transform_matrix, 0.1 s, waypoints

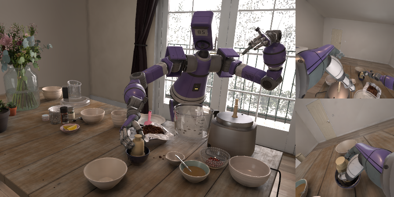R 714 -508 94, 70 38 -61, 49 -87 0, 44, tips 15 16 124, 21 74 125, 4 75 126, -12 72 122. L 511 59 473, 3 -80 -59, -87 27 -41, 96, tips 15 12 123, 21 -106 124, 4 -106 125, -13 -107 122. Camera 1591 -619 539, -95 16 -28, 16 99 3
right matrix: 0.531 0.485 0.695 0.714 0.297 -0.874 0.384 -0.508 0.794 0.002 -0.608 0.094; gripper: 0.044; thumb: 0.015 0.016 0.124; index: 0.021 0.074 0.125; middle: 0.004 0.075 0.126; ring: -0.012 0.072 0.122
left matrix: -0.490 -0.871 0.029 0.511 -0.530 0.271 -0.803 0.059 0.692 -0.409 -0.595 0.473; gripper: 0.096; thumb: 0.015 0.012 0.123; index: 0.021 -0.106 0.124; middle: 0.004 -0.106 0.125; ring: -0.013 -0.107 0.122

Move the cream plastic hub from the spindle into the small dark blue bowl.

right matrix: 0.527 0.484 0.699 0.711 0.291 -0.875 0.387 -0.510 0.799 -0.001 -0.602 0.098; gripper: 0.049; thumb: 0.015 0.012 0.124; index: 0.021 0.078 0.125; middle: 0.004 0.080 0.126; ring: -0.012 0.077 0.122
left matrix: -0.491 -0.871 0.027 0.510 -0.529 0.273 -0.804 0.059 0.693 -0.409 -0.594 0.474
